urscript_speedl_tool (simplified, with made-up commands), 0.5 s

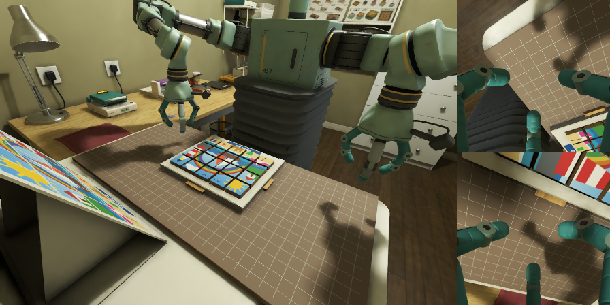R -148 290 643, -1 100 -2, -68 -2 -73, 61, tips 0 -39 141, 33 19 140, -34 19 140. L 317 260 379, 1 100 1, -57 2 -82, 61, tips 0 39 140, 33 -19 140, -33 -19 140. Base. Camera 377, 2 52 86, 100 -4 0

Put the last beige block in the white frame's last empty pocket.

right: speedl(in_tool([-0.230, -0.035, -0.046, -0.01, -0.01, 0.22]), a=5)
right: rq_move(146)
right: set_thumb([0.000, 0.000, 0.000])
right: set_index([0.000, 0.000, 0.000])
right: set_middle([0.000, 0.000, 0.000])
left: speedl(in_tool([-0.001, 0.000, 0.000, 0.00, 0.00, 0.00]), a=5)
left: rq_move(145)
left: set_thumb([0.000, 0.000, 0.000])
left: set_index([0.000, 0.000, 0.000])
left: set_middle([0.000, 0.000, 0.000])
set_base([0.000, 0.000, 0.000])
